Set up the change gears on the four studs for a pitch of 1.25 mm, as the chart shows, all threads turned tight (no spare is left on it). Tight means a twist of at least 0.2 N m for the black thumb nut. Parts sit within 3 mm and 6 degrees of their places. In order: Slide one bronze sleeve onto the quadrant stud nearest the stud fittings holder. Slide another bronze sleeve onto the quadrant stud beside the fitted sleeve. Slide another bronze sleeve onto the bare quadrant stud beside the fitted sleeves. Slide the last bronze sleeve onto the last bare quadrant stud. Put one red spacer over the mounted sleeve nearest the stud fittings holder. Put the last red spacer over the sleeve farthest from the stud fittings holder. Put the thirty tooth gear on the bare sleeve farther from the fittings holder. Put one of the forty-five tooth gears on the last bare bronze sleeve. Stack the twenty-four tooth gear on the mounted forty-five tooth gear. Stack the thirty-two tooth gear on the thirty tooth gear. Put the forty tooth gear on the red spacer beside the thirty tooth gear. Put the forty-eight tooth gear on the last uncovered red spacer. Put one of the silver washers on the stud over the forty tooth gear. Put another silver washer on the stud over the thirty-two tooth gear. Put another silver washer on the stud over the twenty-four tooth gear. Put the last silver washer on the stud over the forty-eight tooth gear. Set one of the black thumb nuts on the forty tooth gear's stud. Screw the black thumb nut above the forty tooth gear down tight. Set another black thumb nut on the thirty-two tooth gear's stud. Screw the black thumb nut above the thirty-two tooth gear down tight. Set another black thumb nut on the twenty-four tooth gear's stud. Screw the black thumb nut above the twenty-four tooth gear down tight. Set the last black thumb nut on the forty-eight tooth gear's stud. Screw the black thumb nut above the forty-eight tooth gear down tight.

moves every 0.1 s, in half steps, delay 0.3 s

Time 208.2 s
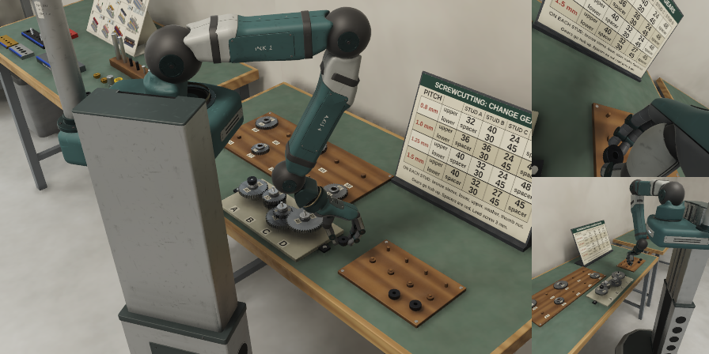C534 R519773586502600500600498506019t515528624i523562626m507562625e525640580

R445480580500464500500
R446484576502464501500
R447488574502466501500
R448492573502466501500
R448496573502464501500
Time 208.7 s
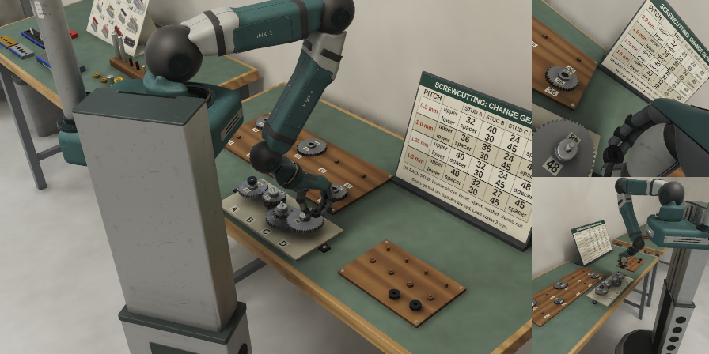C534 R504767608502600500592498538019t515528624i523562626m507562625e520638607

R448500573500464500500
R447500574502464501500
R446500576502466501500
R445500575502466501500
R447502570500468500500
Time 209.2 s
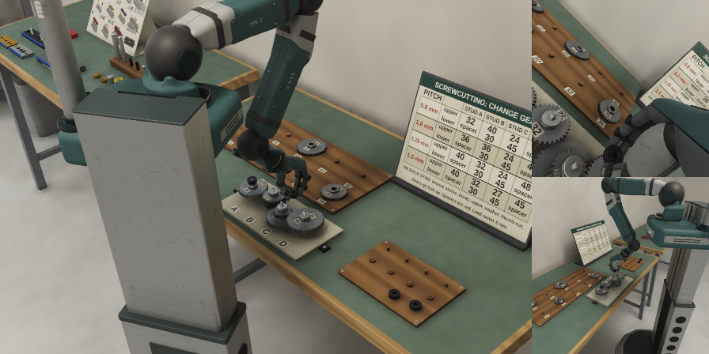C534 R490766627502600501575498566019t515528624i523562626m507562625e506637632

R462512550500478500500
R477522529500488500500
R491516513
hold
hold
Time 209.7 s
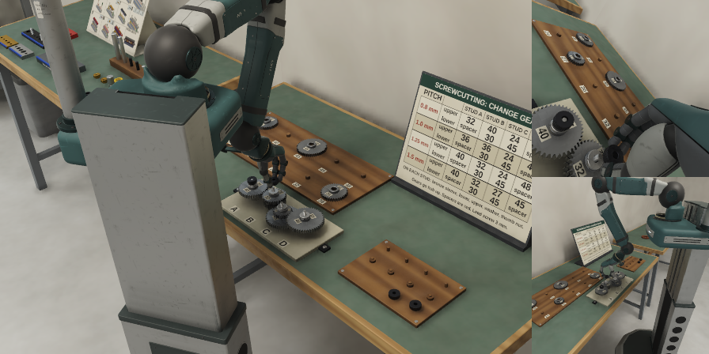C534 R479768644501600501555498584019t515528624i523562626m507562625e487635648

R498500499
R498502499
R500508500500500500500
R501514503
R499516502
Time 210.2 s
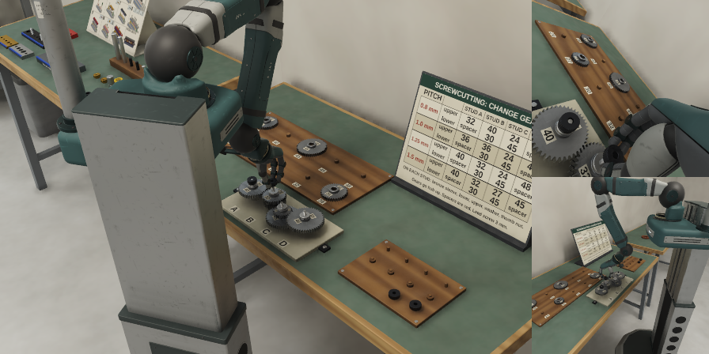C534 R478769645501600502554498584019t515528624i523562626m507562625e486637650

R500514500
R500508500
hold
R500502500
hold
